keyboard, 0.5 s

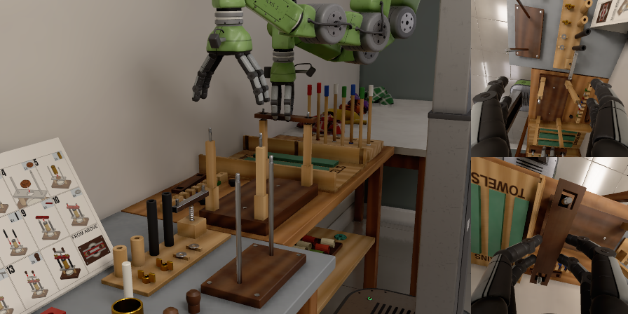R 129 307 1577, -1 100 0, -19 0 -98, 33, tips 19 -17 146, 18 31 146, -18 19 146, -18 -30 146. L -14 193 1209, 0 100 0, -92 0 39, 126, tips 18 74 147, 18 -74 147, -18 -74 147, -18 74 147. Base. Camera 1301, 0 26 96, 100 2 0

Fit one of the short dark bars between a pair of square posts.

R> f27 w3 x15
